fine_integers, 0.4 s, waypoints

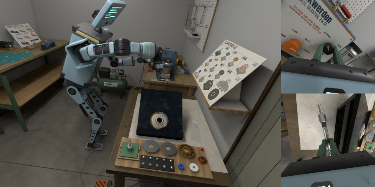R 618 -224 257, 18 -19 -97, 26 -94 23, 12. L 664 399 193, 100 -6 0, -5 -86 50, 32. Base. Camera 471 -1318 756, 1 86 -51, 100 3 8
61799,-22369,25722,28901,4072,2195,1236,66361,39871,19344,19157,4532,18880,3170,0,0,0

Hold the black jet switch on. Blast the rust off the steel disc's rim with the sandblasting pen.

62964,-26758,32352,27529,7106,1894,670,66368,39885,19353,19183,4545,18868,2214,-6,-15,0
